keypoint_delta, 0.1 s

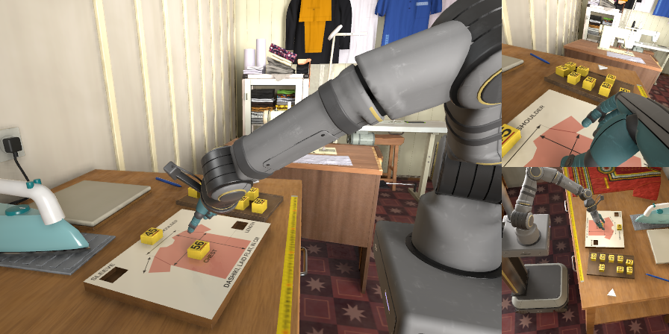R -103 277 532, -53 82 21, 37 0 93, 29, tips 12 11 105, 12 68 105, 6 37 62. Base. Camera 347, 0 29 96, 100 0 0

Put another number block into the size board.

R493501557494496506503496512t500499500i500501500m500500500 B500500500
